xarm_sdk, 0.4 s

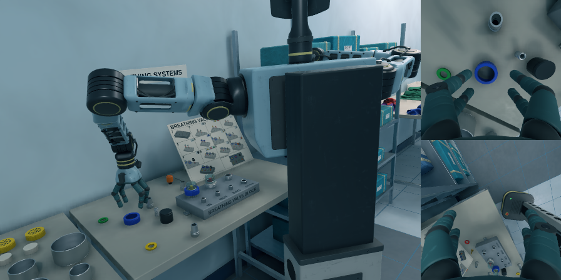R 434 -241 295, 0 0 -100, -99 -13 0, 112, tips 19 -66 131, 19 66 131, -19 66 131, -19 -66 131. L 271 532 75, 0 0 -100, -38 -92 0, 62, tips 19 39 131, 19 -39 131, -19 -39 131, -19 39 131. Base. Camera -715 357 525, 96 -12 -25, -15 -99 -9
right.set_servo_cartesian([433.7, -240.8, 295.0, 180.0, 0.0, -82.6])
right.set_gripper_position(850)
right.move_thumb(18.6, -65.9, 131.1)
right.move_index(18.6, 65.7, 131.2)
right.move_middle(-18.6, 65.7, 131.2)
right.move_ring(-18.6, -65.7, 131.2)
left.set_servo_cartesian([270.6, 532.0, 75.2, 179.7, 0.2, -22.6])
left.set_gripper_position(471)
left.move_thumb(18.5, 39.0, 130.8)
left.move_index(18.6, -39.1, 131.1)
left.move_middle(-18.6, -38.8, 131.1)
left.move_ring(-18.6, 39.2, 131.3)
base.move(0.0, 0.0, 0.0)

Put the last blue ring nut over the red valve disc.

right.set_servo_cartesian([433.8, -240.9, 294.9, 180.0, 0.0, -82.6])
left.set_servo_cartesian([267.1, 544.3, 70.0, 180.1, -0.2, -19.7])
left.set_gripper_position(476)
left.move_thumb(18.5, 39.2, 130.9)
left.move_index(18.6, -39.7, 131.1)
left.move_middle(-18.6, -39.1, 131.1)
left.move_ring(-18.6, 39.6, 131.3)
base.move(-0.1, -0.1, 0.0)
